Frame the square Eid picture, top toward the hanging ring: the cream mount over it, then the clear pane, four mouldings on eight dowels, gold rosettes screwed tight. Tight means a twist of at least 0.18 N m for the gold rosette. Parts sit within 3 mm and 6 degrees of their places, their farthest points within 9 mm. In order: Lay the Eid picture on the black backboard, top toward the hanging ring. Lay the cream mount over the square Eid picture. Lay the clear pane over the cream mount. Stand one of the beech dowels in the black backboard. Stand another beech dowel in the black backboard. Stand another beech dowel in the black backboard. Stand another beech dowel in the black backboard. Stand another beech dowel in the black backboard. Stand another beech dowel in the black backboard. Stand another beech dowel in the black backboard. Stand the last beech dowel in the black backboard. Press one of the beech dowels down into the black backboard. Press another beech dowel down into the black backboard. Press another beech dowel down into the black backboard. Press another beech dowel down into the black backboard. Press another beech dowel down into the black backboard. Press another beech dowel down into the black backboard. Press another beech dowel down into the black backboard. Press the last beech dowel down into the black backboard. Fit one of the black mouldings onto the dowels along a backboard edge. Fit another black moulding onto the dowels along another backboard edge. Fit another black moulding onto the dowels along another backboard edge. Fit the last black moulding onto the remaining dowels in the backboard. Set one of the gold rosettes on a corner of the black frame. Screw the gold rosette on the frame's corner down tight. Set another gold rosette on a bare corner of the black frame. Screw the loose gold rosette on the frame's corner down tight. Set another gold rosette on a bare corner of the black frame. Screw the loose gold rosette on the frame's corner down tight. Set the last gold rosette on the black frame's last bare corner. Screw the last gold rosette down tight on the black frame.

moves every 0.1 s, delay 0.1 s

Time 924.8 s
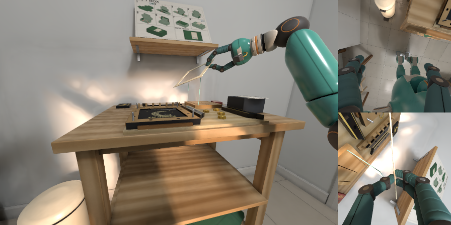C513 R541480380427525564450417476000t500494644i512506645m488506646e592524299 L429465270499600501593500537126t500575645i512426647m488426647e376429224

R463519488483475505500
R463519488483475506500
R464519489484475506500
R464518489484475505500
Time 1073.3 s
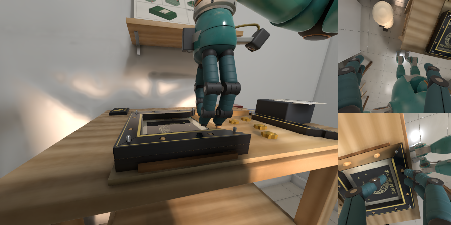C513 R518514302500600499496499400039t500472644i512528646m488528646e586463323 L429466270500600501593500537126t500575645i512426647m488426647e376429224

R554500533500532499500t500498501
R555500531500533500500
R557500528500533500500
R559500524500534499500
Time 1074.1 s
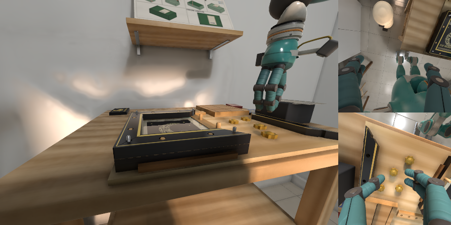C513 R569514325500600499413499451042t500470645i512530646m488529646e623441278 L429466270500600501593500537126t500575645i512426647m488426647e376429224

R543505512500524499500
R525510507500514500500
R508514503500505500500
R501511500
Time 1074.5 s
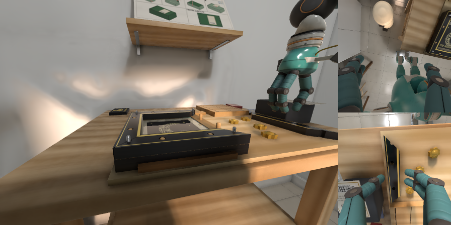C513 R584517329500600499402499478042t500470645i512530646m488529646e624437270 L429466270500600501593500537126t500575645i512426647m488426647e376429224

hold
hold
hold
hold
R499508501
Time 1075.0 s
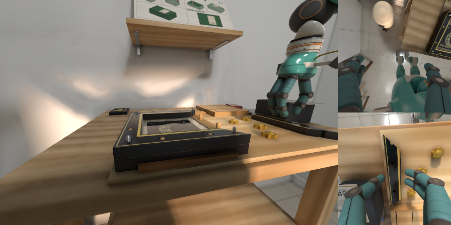C513 R584519329500600499402500478042t500470645i512530646m488529646e623437270 L429466270499600501593500537126t500575645i512426647m488426647e376429224

R499516501501500499500
R500518501
R500516500
R500510500
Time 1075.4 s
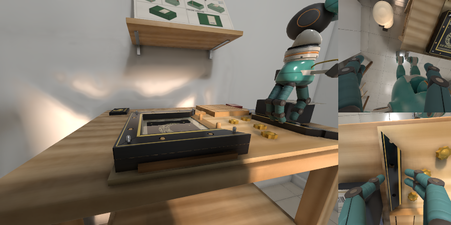C513 R584524329501600500402501478042t500470645i512530646m488529646e623438273 L429466270499600501593500537126t500575645i512426647m488426647e376429224

hold
hold
hold
Rt500505500i500496500m500496500
hold
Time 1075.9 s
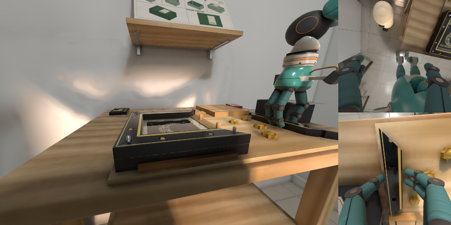C513 R584527329501600500402501478042t500470645i512529646m488529646e623438273 L429466270499600501593500537126t500575645i512426647m488426647e376429224

Rt500505500
Rt500499500i500496500m500496500
Ri500496500m500496500
Rm500501500
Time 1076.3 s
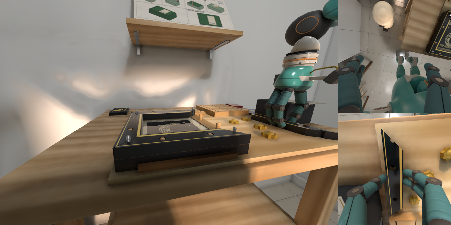C513 R584527329501600500402501478035t500473646i512525646m488525646e623438273 L429466270499600501593500537126t500575645i512426647m488426647e376429224

Ri500496500
Ri500496500
Rt500514496i500491498m500489498
Rt500529489i500481493m500477493
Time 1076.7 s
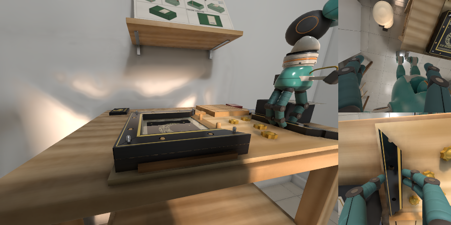C513 R584527329501600500402501478035t500472646i512522647m488526646e623438273 L429466270499600501593500537126t500575645i512426647m488426647e376429224

Rt500538481i500472488m500470488
Ri500472487m500473488
R500495500t500536481i500470486m500471488
R500487500
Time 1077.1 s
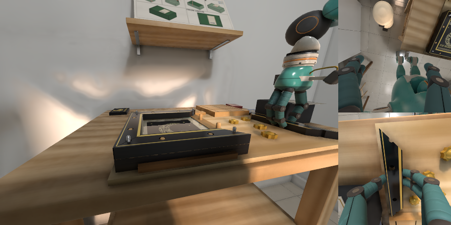C513 R584526329501600500402501478029t500476644i512522646m488522646e623438273 L429466270499600501593500537126t500575645i512426647m488426647e376429224

R498476500500500501500
R495466499
R480468496e502503499
R457482491
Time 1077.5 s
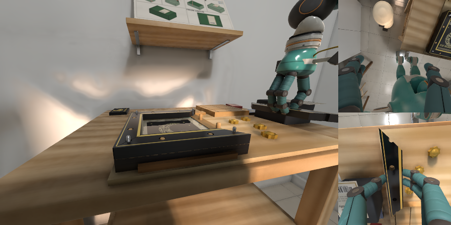C513 R582515329500600500402500479029t500476644i512522646m488522646e623437270 L429466270499600501593500537126t500575645i512426647m488426647e376429224

R440494488
R435499487
R435500486
R435501486
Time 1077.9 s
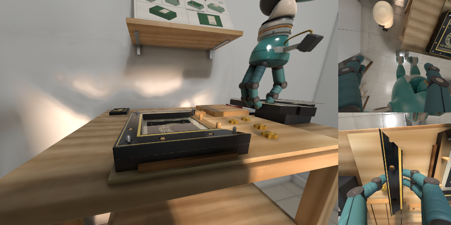C513 R556512324500600500402500478029t500476644i512522646m488522646e621444283 L429466270499600501593500537126t500575645i512426647m488426647e376429224

R438501487e465533559
R445500489
R458501491
R473504494
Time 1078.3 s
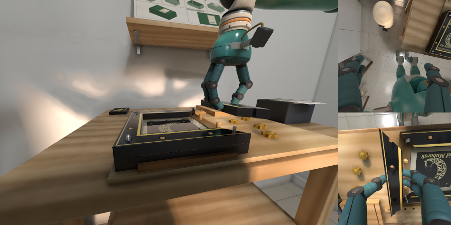C513 R531512319500600500402500478029t500476644i512522646m488522646e607457308 L429465270499600501593500537126t500575645i512426647m488426647e376429224

R486504497
R495502499
hold
hold
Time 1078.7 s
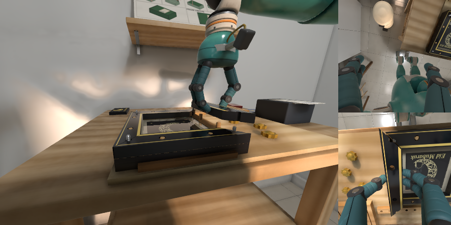C513 R525513317500600500402500478029t500476644i512522646m488522646e600461315 L429465270499600501593500537126t500575645i512426647m488426647e376429224

hold
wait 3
R500504499
R499507499500501500500
R498507499
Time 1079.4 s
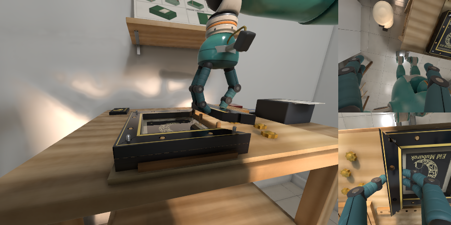C513 R525514317500600500402500479029t500476644i512522646m488522646e600461315 L429465270499600501593500537126t500575645i512426647m488426647e376429224

R497506499
R497505499
R498505500t500535483i500469486
R499505500
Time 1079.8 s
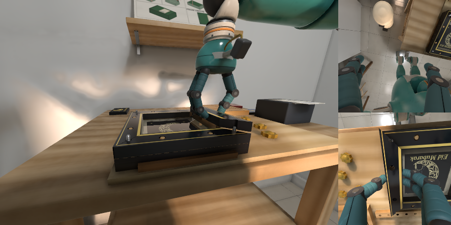C513 R524517317500600500402500479029t500476644i512522646m488522646e599463316 L429465270499600501593500537126t500575645i512426647m488426647e376429224

R500505500
R500504500
hold
hold
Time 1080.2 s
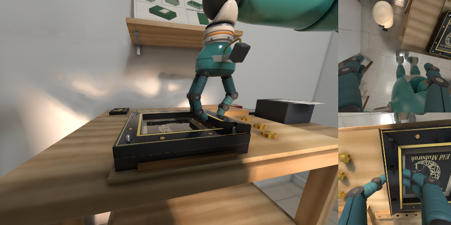C513 R524518317500600500402500479029t500476644i512522646m488522646e599463316 L429465270499600501593500537126t500575645i512426647m488426647e376429224

R500505499
R500508499
R500511499
R500513499
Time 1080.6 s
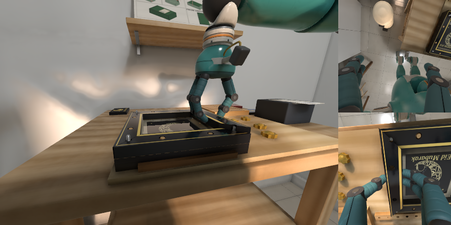C513 R524519317500600500402500479029t500476644i512522646m488522646e599464316 L429465270499600501593500537126t500575645i512426647m488426647e376429224

R500514499
R500514499
R500514499t500536481i500471488
R500516499
